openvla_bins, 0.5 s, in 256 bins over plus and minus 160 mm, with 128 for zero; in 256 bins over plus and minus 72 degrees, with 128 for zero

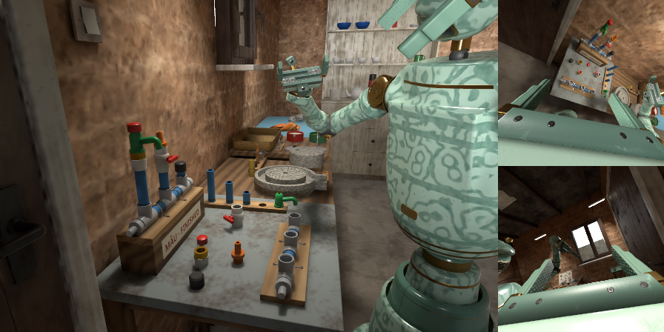R 144 -271 812, -11 -15 -98, -99 13 9, 110. L 200 -180 409, -57 59 58, 12 -63 76, 110. Base. Camera 1242, -1 -95 -31

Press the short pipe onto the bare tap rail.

73 207 124 149 168 123 255 128 128 128 128 128 128 255 128 128 128
